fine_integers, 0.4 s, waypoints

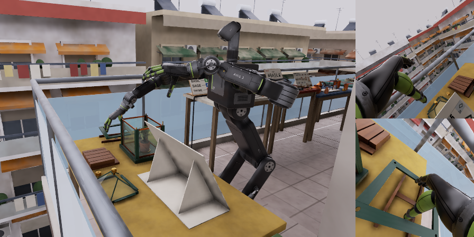R 660 -268 62, -1 1 -100, 99 11 -1, 96, tips 13 -8 124, 21 105 124, 4 105 126, -13 108 121, -29 104 102. L 535 332 442, 54 -31 -78, -78 16 -60, 96, tips 15 12 123, 21 -106 124, 4 -106 125, -13 -107 122, -28 -104 102. Base. Camera 765 1294 609, -30 -91 -29, -95 31 3
66035,-26847,6213,-20900,-23306,41,9600,1325,-835,12402,2086,10494,12438,401,10529,12552,-1273,10794,12133,-2858,10414,10195,53451,33170,44170,-16703,21830,-8801,9600,1503,1200,12308,2110,-10567,12423,399,-10620,12530,-1254,-10690,12154,-2814,-10437,10222,0,0,0

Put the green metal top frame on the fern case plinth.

65882,-27323,9213,-20867,-23463,-8,9600,1731,-3715,11010,2095,10605,12454,76,13562,11445,-1295,10918,12111,-2848,10420,10191,53421,33260,44160,-16773,21777,-8824,9600,1501,1195,12310,2112,-10562,12425,399,-10616,12531,-1257,-10692,12153,-2815,-10435,10223,-35,18,-4
